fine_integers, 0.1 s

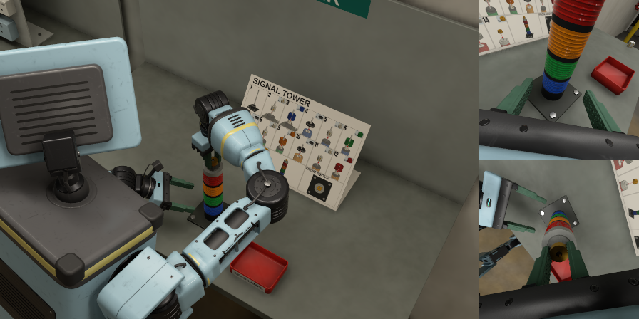R 473 14 263, 0 0 -100, 99 -12 0, 25. L 420 61 104, 64 -64 -42, -70 -71 1, 80. Base. Camera -337 -739 1521, 51 42 -75, 65 -76 3
47266,1397,26305,-23479,-20869,20,2525,41962,6077,10396,21682,-8850,13862,8000,0,0,0

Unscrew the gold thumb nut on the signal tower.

47295,1358,26305,-17290,-26228,19,1938,41975,6076,10410,21685,-8852,13864,8000,-3,-16,0
